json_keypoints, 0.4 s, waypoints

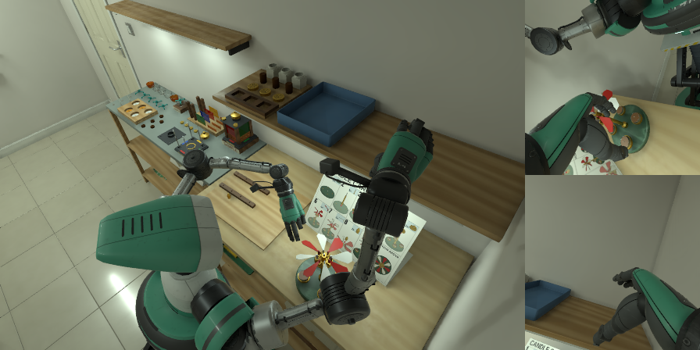R 465 -302 711, 63 44 -64, 73 -4 68, 96, tips 15 -12 123, 21 106 124, 4 106 125, -13 107 122, -28 104 102. L 423 -50 215, 7 -19 -98, 55 83 -12, 65, tips 15 -4 125, 24 -84 125, 6 -84 125, -10 -40 66, -21 -39 60. Base. Camera -23 -514 1133, 43 58 -70, 75 -66 -9
{"right": {"points": [389.6, -354.9, 787.4, 422.8, -299.1, 671.0, 507.2, -304.3, 750.4], "thumb": [15.0, -12.0, 123.1], "index": [21.1, 105.7, 124.2], "middle": [4.0, 106.4, 125.3], "ring": [-12.5, 106.7, 121.6], "little": [-28.2, 104.4, 102.2]}, "left": {"points": [413.9, -27.2, 332.9, 446.2, -15.0, 210.3, 399.2, -85.3, 220.5], "thumb": [15.4, -3.9, 125.0], "index": [23.6, -83.7, 125.2], "middle": [5.9, -84.4, 125.0], "ring": [-10.1, -40.1, 65.7], "little": [-21.5, -38.9, 59.7]}, "base": [0.0, 0.0, 0.000]}

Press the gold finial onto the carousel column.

{"right": {"points": [389.7, -355.7, 787.4, 422.9, -299.9, 671.0, 507.4, -305.2, 750.4], "index": [21.1, 105.6, 124.3], "middle": [3.9, 106.3, 125.3], "ring": [-12.6, 106.7, 121.6]}, "left": {"points": [418.3, 85.9, 324.9, 439.4, 94.9, 203.9, 415.7, 45.3, 208.7], "thumb": [15.4, -19.3, 124.4], "index": [23.6, -68.8, 125.4], "middle": [5.9, -68.9, 125.1], "ring": [-10.2, -40.1, 65.8], "little": [-21.2, -38.9, 59.8]}}
